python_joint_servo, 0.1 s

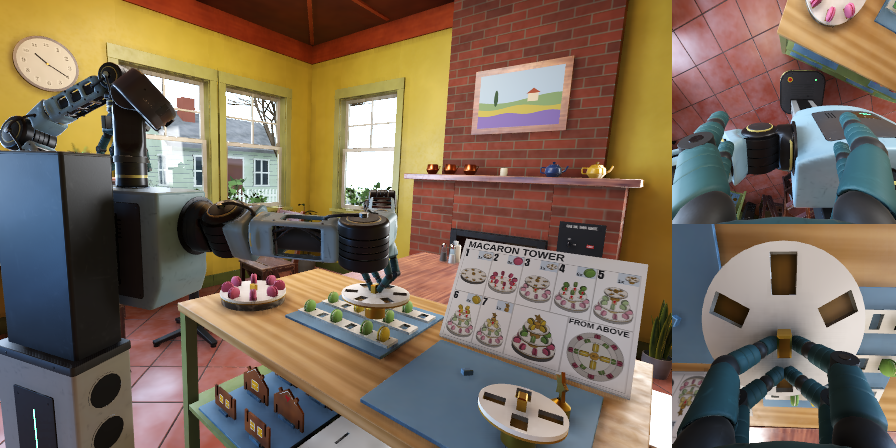R joints 119 93 -110 105 -90 99 122, 385 -479 159, 0 -2 -100, 34 94 -2, 9, tips 19 -12 131, 19 13 131, -19 6 128, -19 -6 128. L joints 170 53 -98 115 -19 115 -13, 179 180 453, 0 0 -100, 0 -100 0, 112, tips 19 66 131, 19 -66 131, -19 -66 131, -19 66 131. Torso joints 626. Base. Camera -514 -678 451, 93 34 -14, 35 -94 3
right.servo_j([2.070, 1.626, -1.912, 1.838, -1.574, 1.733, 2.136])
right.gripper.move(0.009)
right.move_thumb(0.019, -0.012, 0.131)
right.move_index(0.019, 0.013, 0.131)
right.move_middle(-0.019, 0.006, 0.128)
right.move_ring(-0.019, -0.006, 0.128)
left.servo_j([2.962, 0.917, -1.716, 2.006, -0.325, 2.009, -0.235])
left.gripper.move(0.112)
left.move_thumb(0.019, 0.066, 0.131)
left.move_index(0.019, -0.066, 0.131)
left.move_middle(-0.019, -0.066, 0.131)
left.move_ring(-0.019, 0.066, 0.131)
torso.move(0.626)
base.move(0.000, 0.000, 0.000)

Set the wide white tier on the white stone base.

right.servo_j([2.067, 1.441, -1.945, 1.936, -1.469, 1.663, 2.060])
right.gripper.move(0.000)
right.move_thumb(0.019, -0.004, 0.128)
right.move_index(0.019, 0.000, 0.126)
right.move_middle(-0.019, 0.001, 0.126)
right.move_ring(-0.019, -0.001, 0.126)
left.servo_j([2.962, 0.919, -1.715, 2.006, -0.324, 2.009, -0.235])
